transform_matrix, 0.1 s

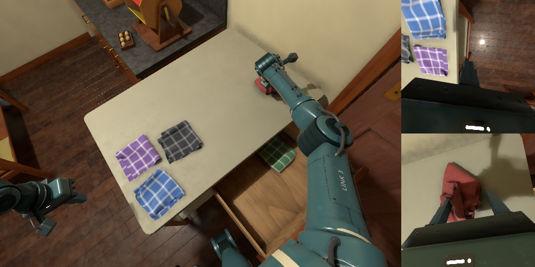R 500 -678 863, 3 -51 -86, -100 -5 -1, 80. L 490 124 957, 0 -17 -99, 10 98 -17, 0. Base. Camera 209 -175 1505, 41 -17 -90, -56 -83 -9
right matrix: 0.042 -0.999 0.032 0.500 -0.857 -0.052 -0.513 -0.678 0.514 -0.006 -0.858 0.863; gripper: 0.080
left matrix: -0.995 0.099 -0.003 0.490 0.098 0.981 -0.168 0.124 -0.014 -0.167 -0.986 0.957; gripper: 0.000
base: 0.000 0.000 0.000

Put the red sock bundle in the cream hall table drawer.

right matrix: 0.051 -0.999 0.017 0.495 -0.858 -0.053 -0.512 -0.677 0.512 0.012 -0.859 0.862
left matrix: -0.995 0.099 -0.003 0.490 0.098 0.981 -0.167 0.124 -0.014 -0.167 -0.986 0.956
